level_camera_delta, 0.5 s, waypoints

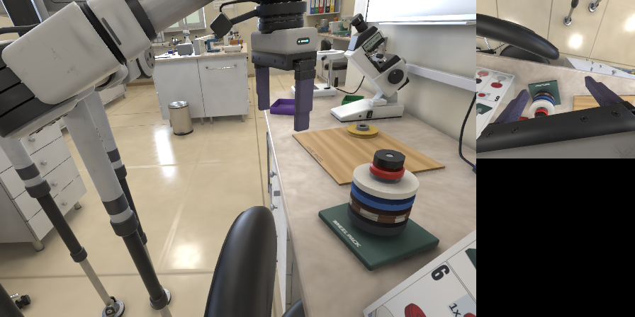R 60 131 399, 0 100 0, -37 0 93, 110. Base. Camera 1140, -4 47 88, 100 8 0

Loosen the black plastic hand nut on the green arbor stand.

R500500499 B577549486
